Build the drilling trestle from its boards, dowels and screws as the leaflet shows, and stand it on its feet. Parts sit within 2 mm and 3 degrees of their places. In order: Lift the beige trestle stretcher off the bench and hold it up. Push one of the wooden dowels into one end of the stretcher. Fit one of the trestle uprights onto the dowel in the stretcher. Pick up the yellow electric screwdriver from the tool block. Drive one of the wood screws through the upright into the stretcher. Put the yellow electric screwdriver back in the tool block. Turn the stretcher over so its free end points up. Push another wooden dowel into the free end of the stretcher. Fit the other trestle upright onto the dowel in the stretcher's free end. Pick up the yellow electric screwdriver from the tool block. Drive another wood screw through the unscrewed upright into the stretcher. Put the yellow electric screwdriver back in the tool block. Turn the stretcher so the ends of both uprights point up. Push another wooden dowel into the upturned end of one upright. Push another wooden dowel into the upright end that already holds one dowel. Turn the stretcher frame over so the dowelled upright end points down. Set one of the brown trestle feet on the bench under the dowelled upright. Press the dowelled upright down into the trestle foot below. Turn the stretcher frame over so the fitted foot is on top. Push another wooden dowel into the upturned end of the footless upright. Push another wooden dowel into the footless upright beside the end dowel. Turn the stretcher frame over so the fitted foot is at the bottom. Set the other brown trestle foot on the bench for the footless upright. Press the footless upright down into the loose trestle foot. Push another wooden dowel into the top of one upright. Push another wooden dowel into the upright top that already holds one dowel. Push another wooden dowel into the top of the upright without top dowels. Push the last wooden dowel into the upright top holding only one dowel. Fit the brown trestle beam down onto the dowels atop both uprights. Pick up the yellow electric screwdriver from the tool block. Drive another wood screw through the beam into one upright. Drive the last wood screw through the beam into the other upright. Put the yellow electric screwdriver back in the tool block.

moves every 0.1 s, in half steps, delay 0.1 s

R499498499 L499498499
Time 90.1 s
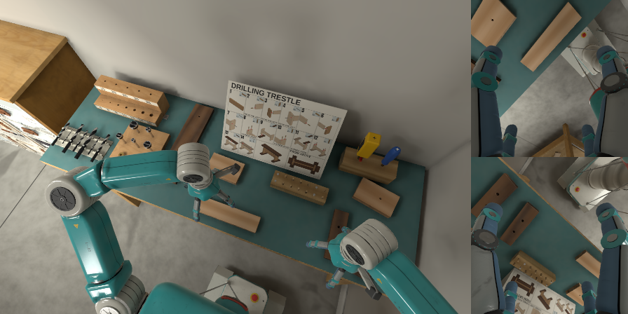C564 R551687266500600501409500541126t500427623i572500623m500572623r428500623e587640203 L469684306500600500591500459126t500573623i573500623m500427623r427500623e398645298

R499494499 L499494499
R500486497e506496503 L500486497e501502511
R500474497e510490504 L500474497e502498518
R500466497e509480505 L499466499e502490515
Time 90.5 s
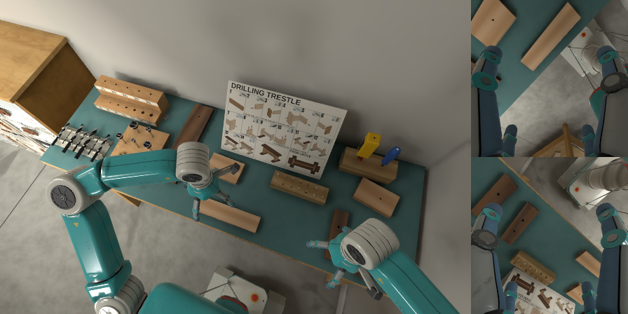C564 R551684266500600501409500541126t500427623i572500623m500572623r428500623e587639204 L469681306501600500591500459126t500573623i573500623m500427623r427500623e398645300

R499458499e506474505 L499458499e504482514
R499450499e506470505 L500450497e506478511
R499448499e504468504 L500448497e506474508
R499454499e503468503 L499454499e505472507
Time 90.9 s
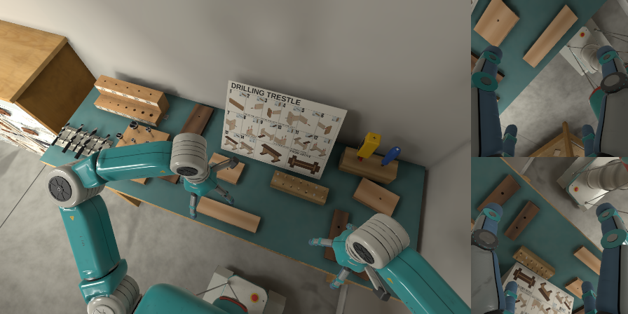C564 R551674266500600501409499541126t500427623i572500623m500572623r428500623e588632205 L469671306501600500591500459126t500573623i573500623m500427623r427500623e400640303

R500458497e503468503 L499458499e503472506
R500462497e504468501 L499462499e503472506
R499460499e503466503 L500460497e503470506
R499460499e503464503 L500460497e503470506
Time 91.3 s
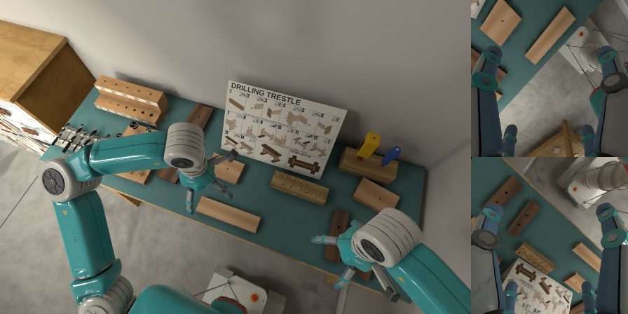C564 R551667266500600500409500541126t500427623i572500623m500572623r428500623e589627205 L469664306500600500591500459126t500573623i573500623m500427623r427500623e400635303

R500458500e503464503 L500458500e503468506
R500456500e503464503 L500456500e503468506
R499454499e503464503 L500454497e502466504
R500454497e503464503 L499456499e502466504
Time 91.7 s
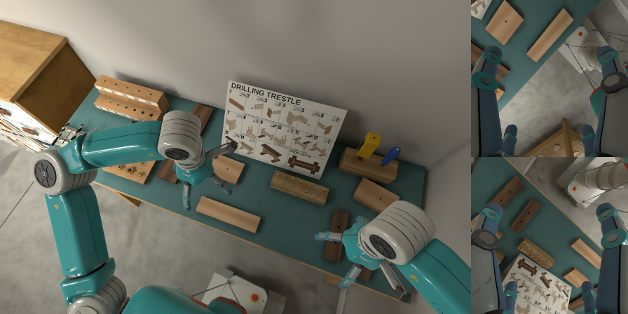C564 R551656266500600500409499541126t500427623i572500623m500572623r428500623e590617206 L469653306501600500591499459126t500573623i573500623m500427623r427500623e401626305

R500456497e503464503 L499456499e503468506
R499458499e503464503 L499458499e503468506
R499458499e503464503 L501458499e503468506
R499456499e503464503 L500456497e504468504
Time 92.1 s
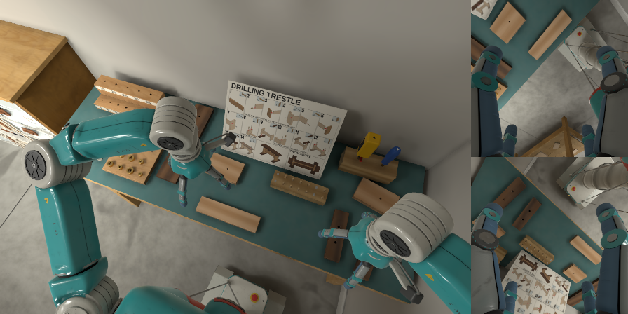C564 R551647266500600501409500541126t500427623i572500623m500572623r428500623e590609207 L469644306501600500591499459126t500573623i573500623m500427623r427500623e402619306

R499458499e503466506 L499458499e503468506
R499458499e504466504 L499458499e503468506
R500456497e504466504 L500456497e505470507
R500458497e506470505 L500460497e505472507
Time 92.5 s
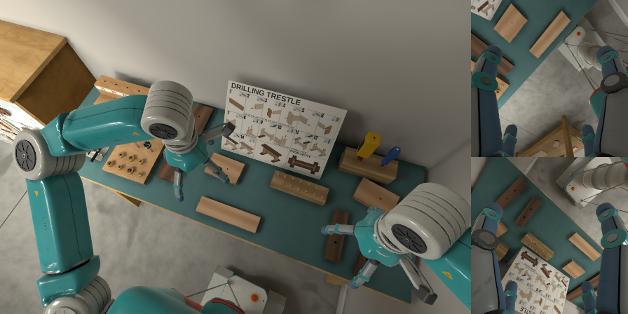C564 R551638266500600500409500541126t500427623i572500623m500572623r428500623e591601207 L469635306501600500591499459126t500573623i573500623m500427623r427500623e402612307

R500466500e507472507 L499466499e503476508
R499476499e507478507 L499476499e502484510
R499486499e506492505 L499486499e505496507
Re504502504 Le504504504
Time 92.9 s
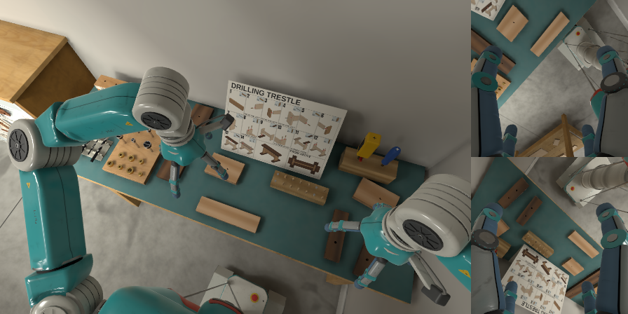C564 R551633266500600500409500541126t500427623i572500623m500572623r428500623e592597209 L469630306501600500591499459126t500573623i573500623m500427623r427500623e403608309

hold
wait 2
Rt500498499i502500499m500502499r498500499
Rt500489495i511500495m500511495r489500495
Rt500477486i523500486m500523486r477500486
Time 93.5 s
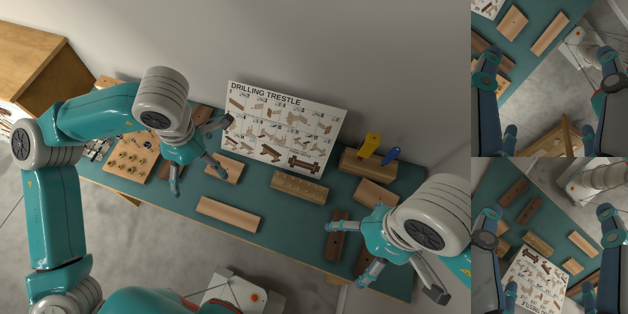C564 R551633266500600500409500541126t500426623i573500623m500573623r427500623e593597209 L469630306500600500591500458126t500573623i573500623m500427623r427500623e403609309

Rt500472479i529500479m500529479r471500479
Rt500478480i524500479m500524479r476500479 L500496497
hold
Rt500495494
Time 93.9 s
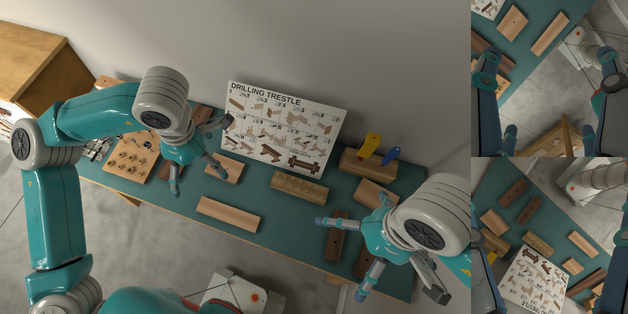C564 R551633266500600500409500541126t500400605i599500606m500599606r401500606e592597209 L469630306501600500591500459126t500573623i573500623m500427623r427500623e403608309

Ri502500497m500502497r498500497
hold
hold
hold
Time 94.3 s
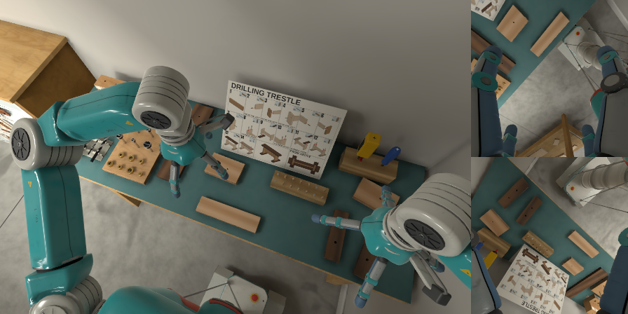C564 R551633266500600500409500541126t500395599i602500602m500602602r398500602e592597209 L469630306501600500591499459126t500573623i573500623m500427623r427500623e403608309

L503500497499500499500
L507502493496504496500
L512506487491508492500e499504501
L517510481487510491500e496504502
L523514475482512487500e494508503
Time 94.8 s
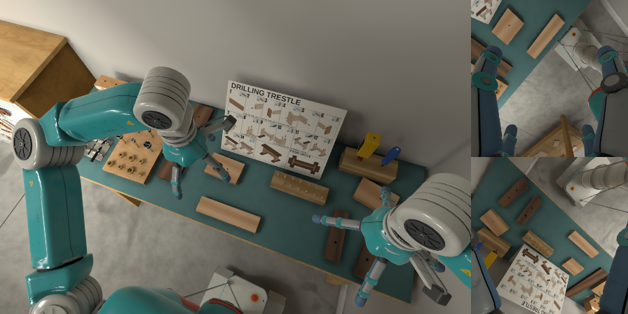C564 R551633266500600500409500541126t500395599i602500602m500602602r398500602e592597209 L471632304504600495589494455126t500573623i573500623m500427623r427500623e403609309

L528516469481514483500e493512505
L531514466478514480500e493512505
L535512462473514476500e492514506
L539510457469514472500e489516506
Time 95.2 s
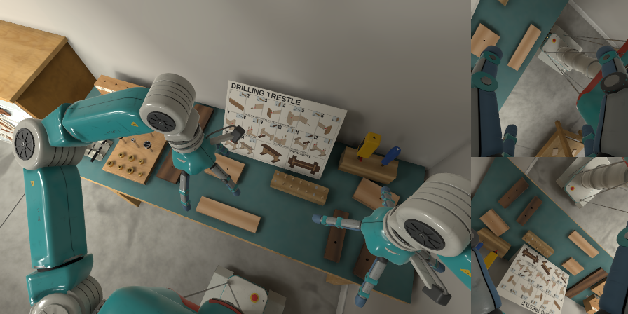C564 R551633266500600500409500541126t500395599i602500602m500602602r398500602e592597209 L478635297516596478582475449126t500573623i573500623m500427623r427500623e402612310

L542508454466512469500e490518508
L545502454464510465500e490520508
L547494454464506462500e490522508
L548486459463500461500e489522506
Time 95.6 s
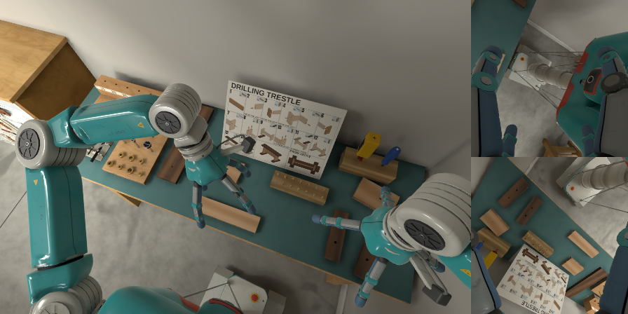C564 R551633266500600500409500541126t500395599i602500602m500602602r398500602e592597209 L488636287535581452568443453126t500573623i573500623m500427623r427500623e400616312

L549480466460496458500e486522506
L550474478460490458500e486524506
L552472493458480460500e486526506
L553472510460472461500e486526506
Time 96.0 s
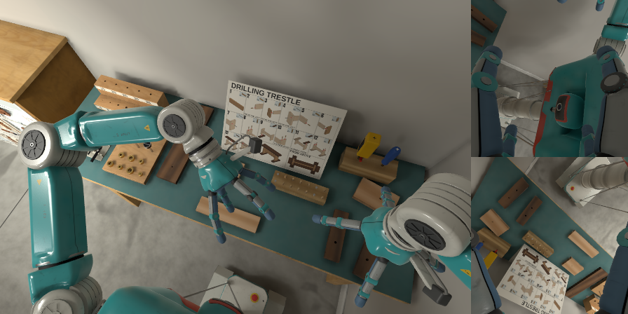C564 R551633266500600500409500541126t500395599i602500602m500602602r398500602e592597209 L500631280558549435547415478126t500573623i573500623m500427623r427500623e397621313

L550476529463466464500e485524505
L545484546465458471500e485528505
L540496563466450478500e482532505
L532512578469446483500e483528504
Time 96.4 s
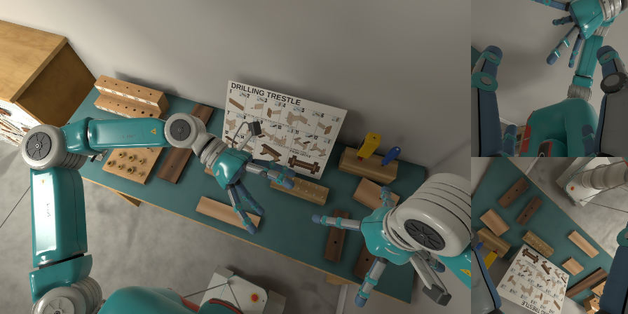C564 R551633266500600500409500541126t500395599i602500602m500602602r398500602e592597209 L511627289583514446526405515126t500573623i573500623m500427623r427500623e394627314

L524532589473442491500e482526502
L513554598475438501500e483524501
L499574599476438511500
L483594596480440522500
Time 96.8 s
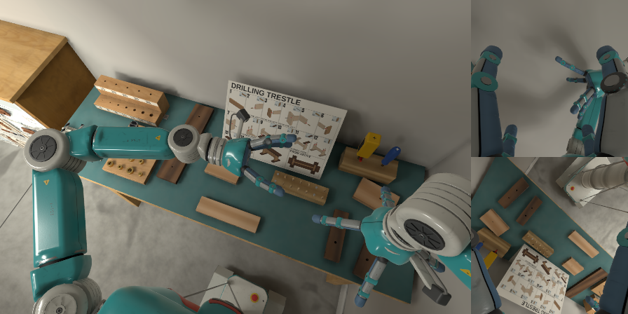C564 R551633266500600500409500541126t500395599i602500602m500602602r398500602e592597209 L516634307598503480511409540126t500573623i573500623m500427623r427500623e391631315

L467610589480442531500e484524499
L453624579476444538500e482526499
L438638565470446545500e484522499
L424642548464450548500e490518499
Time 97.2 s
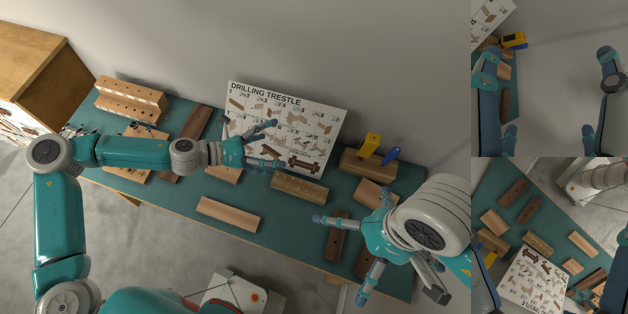C564 R551633266500600500409500541126t500395599i602500602m500602602r398500602e592597209 L508663330592530525509422561126t500573623i573500623m500427623r427500623e387637315

L414640527460454550500e493516499
L407630504457460550500e489512498
L403620488457466550500e489512498
L402604474461470549500e496512499
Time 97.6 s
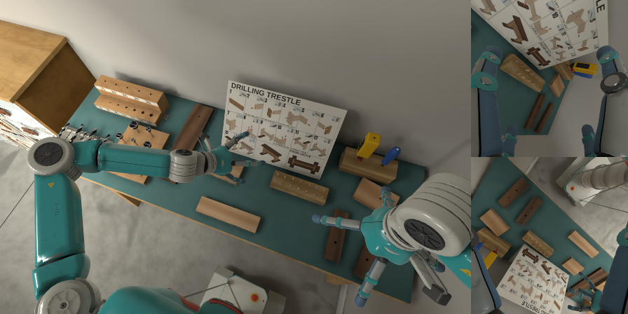C564 R551633266500600500409500541126t500395599i602500602m500602602r398500602e592598209 L488695335562571535511448585126t500573623i573500623m500427623r427500623e384641314

L408586462465476547500e497506500
L411574455465482544500e493510499
L418558453467486540500e496512499
L428544454471490535500
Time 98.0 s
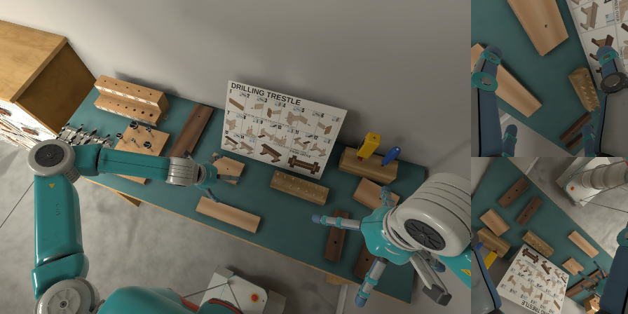C564 R551633266500600501409500541126t500395599i602500602m500602602r398500602e593597209 L470712328531592523509473596126t500573623i573500623m500427623r427500623e383642314

L439532458476492529500
L449524461480494525500
L459514468484496521500
L471508476489498515500
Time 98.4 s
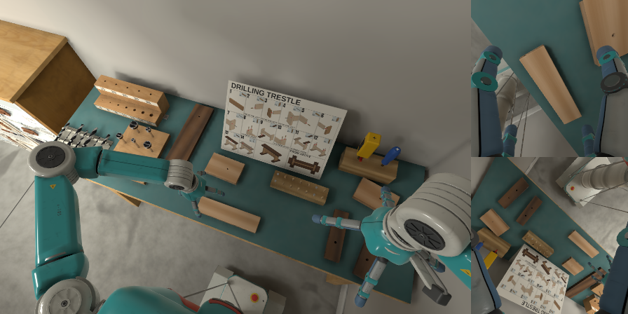C564 R551633266500600500409500541126t500395599i602500602m500602602r398500602e592597209 L455721319508600506506494600126t500573623i573500623m500427623r427500623e382643314

L484502485493498507500
L493498493496498504500
hold
hold
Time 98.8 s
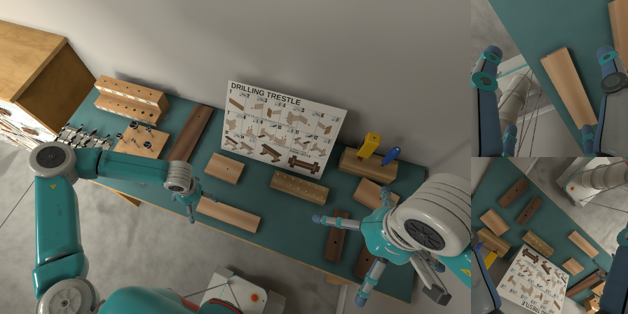C564 R551633266500600500409500541126t500395599i602500602m500602602r398500602e593597209 L450722315500600500505500600126t500573623i573500623m500427623r427500623e382644314

hold
hold
hold
L500496497
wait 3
B500500503
B500500510
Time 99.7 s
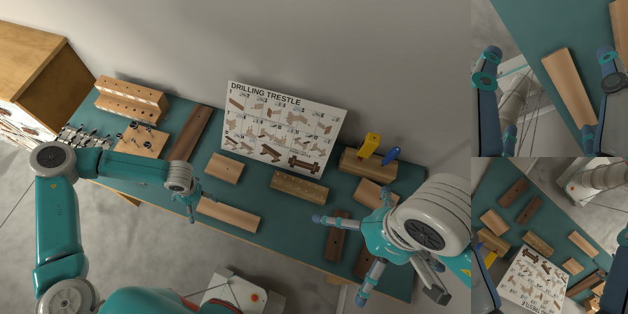C564 R551633266500600500409500541126t500395599i602500602m500602602r398500602e593597209 L450722315500600500505500600126t500573623i573500623m500427623r427500623e382643314

B500500520
B500501530
L497496497 B500501538
R497498500 B500503545
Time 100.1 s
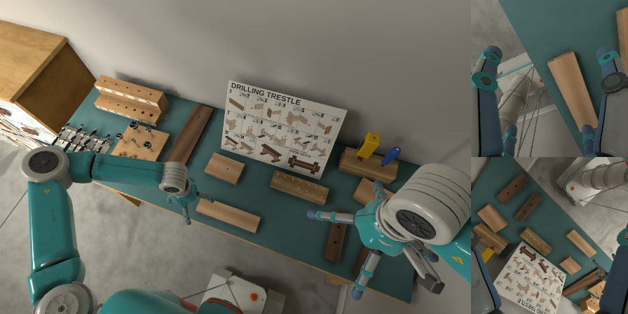C564 R549633270500600500407499536126t500395599i602500602m500602602r398500602e593597215 L445722314500600500500500600126t500573623i573500623m500427623r427500623e377643309

B500504553
B500505560
L499498499 B500507565
L499498499 B500509568
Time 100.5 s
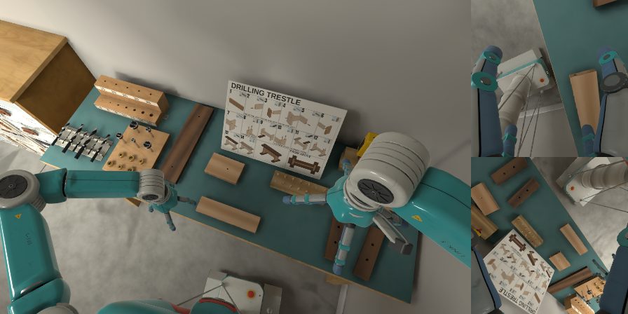C564 R538633282500600500402500521126t500395599i602500602m500602602r398500602e591597234 L430722308500600500484500599126t500573623i573500623m500427623r427500623e363643293

B500511573
R499498501 B501513577
L499498499 B501516579
B502519576
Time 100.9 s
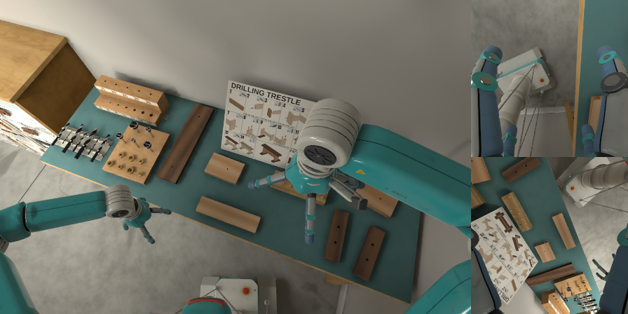C564 R522633295499600500400499499126t500395599i602500602m500602602r398500602e583597260 L410722297500600500463500593126t500573623i573500623m500427623r427500623e348643267

B503521577
B504523577
B504526568
R500498500 B504528563
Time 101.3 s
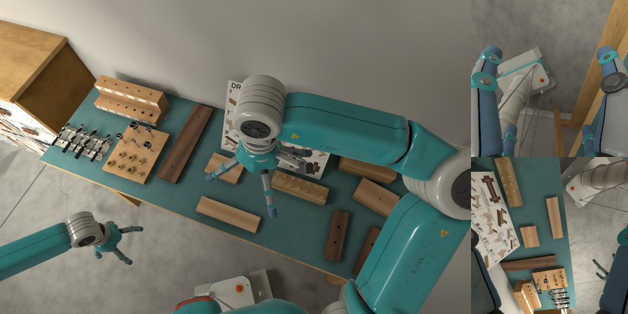C564 R497633306500600500404500471126t500395599i602500602m500602602r398500602e563597292 L388722277500600500439500579126t500573623i573500623m500427623r427500623e337643228

B504530558
B503533551
L499498501 B503534546
B502536540
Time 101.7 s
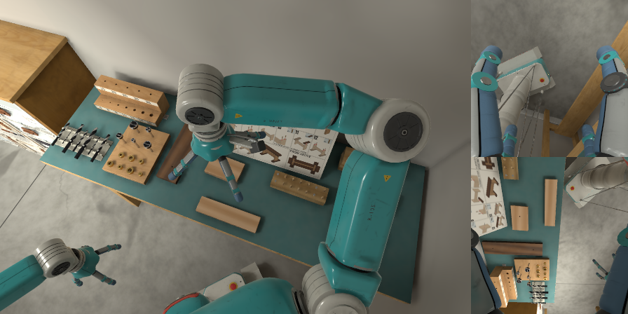C564 R479633310499600500411500455126t500395599i602500602m500602602r398500602e550597306 L378722263500600500426500567126t500573623i573500623m500427623r427500623e336643209

B502538530
B501540524
B501541517
B500542509
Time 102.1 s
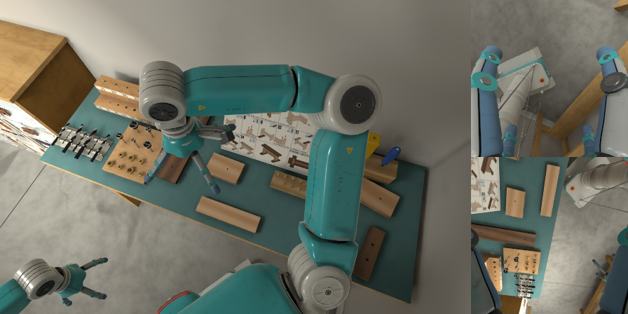C564 R467633312500600500417500444126t500395599i603500602m500603602r397500602e537597317 L372722252500600500418500557126t500573623i573500623m500427623r427500623e337643194

hold
R506496497 L503496500 B502543493
B507543481
B513543456
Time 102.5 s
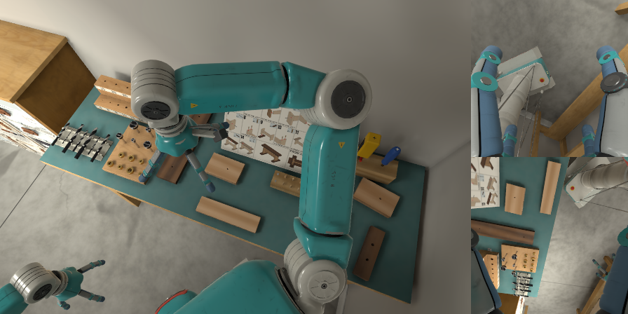C564 R463633313499600500419499441126t500395599i603500602m500603602r397500602e532597321 L370722250500600500416500554126t500573623i573500623m500427623r427500623e337643192

R499500504 L499500504 B519542434
L503498506500502500500 B523540419
R504498501 B527537408
B530534402
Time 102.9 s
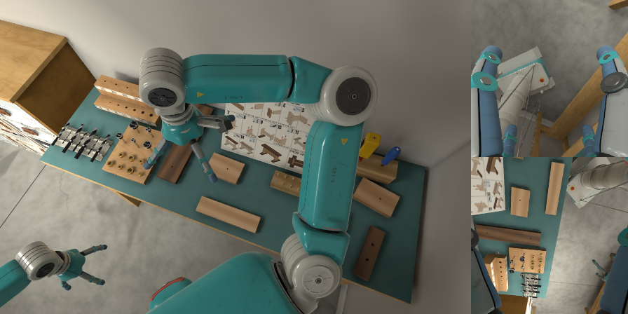C564 R470633321499600500413500451126t500395599i603500602m500603602r397500602e542597320 L370722270500600500424500564126t500573623i573500623m500427623r427500623e329644219

B531531397
B532529396
R503498497 B532526400
B530523407
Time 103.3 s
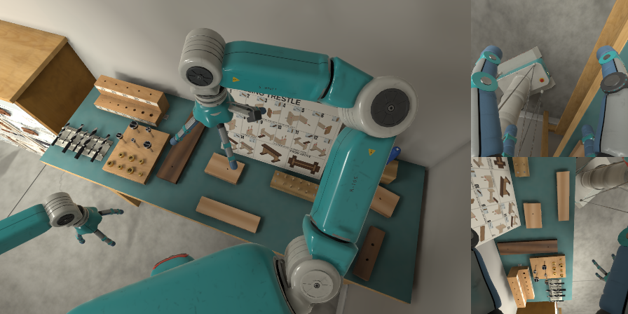C564 R485633330499600500404500471126t500395599i603500602m500603602r397500602e555597312 L377722302500600500440500580126t500573623i573500623m500427623r427500623e326644261

B527520414
L501498499 B524518423
B519515435
B513514448
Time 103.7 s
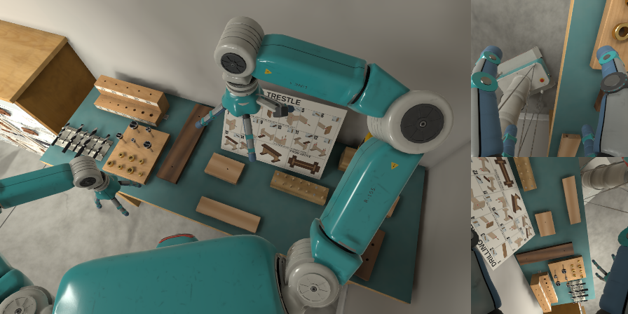C564 R498633334499600500401499488126t500395599i603500602m500603602r397500602e564597305 L386722324500600500454500589126t500573623i573500623m500427623r427500623e329644291

R500496497 B508512467
L500496494
L497496494
R498496496
